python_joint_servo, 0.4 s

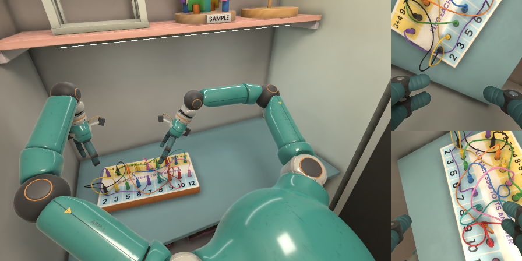R joints 144 64 -84 105 116 -59 112, 516 18 224, 18 54 -82, 79 -58 -21, 108, tips 0 -63 145, 12 62 147, -12 62 147. L joints 145 63 -84 62 108 -111 38, 603 251 268, 0 1 -100, -100 -9 0, 59, tips 0 39 138, 12 -38 140, -12 -37 140. Torso joints 300. Base. Camera -61 302 716, 67 -52 -54, -63 -78 -4
right.servo_j([2.513, 1.125, -1.467, 1.828, 2.025, -1.024, 1.948])
right.gripper.move(0.108)
right.move_thumb(0.000, -0.063, 0.145)
right.move_index(0.012, 0.062, 0.147)
right.move_middle(-0.012, 0.062, 0.147)
left.servo_j([2.528, 1.104, -1.461, 1.082, 1.878, -1.935, 0.658])
left.gripper.move(0.059)
left.move_thumb(0.000, 0.039, 0.138)
left.move_index(0.012, -0.038, 0.140)
left.move_middle(-0.012, -0.037, 0.140)
torso.move(0.300)
base.move(0.000, 0.000, 0.000)

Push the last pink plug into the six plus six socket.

right.servo_j([2.555, 1.283, -1.461, 1.992, 2.071, -1.043, 1.969])
right.move_middle(-0.012, 0.061, 0.147)
left.servo_j([2.529, 1.104, -1.461, 1.081, 1.878, -1.936, 0.657])
left.gripper.move(0.066)
left.move_thumb(0.000, 0.042, 0.142)
left.move_index(0.012, -0.041, 0.142)
left.move_middle(-0.012, -0.041, 0.142)
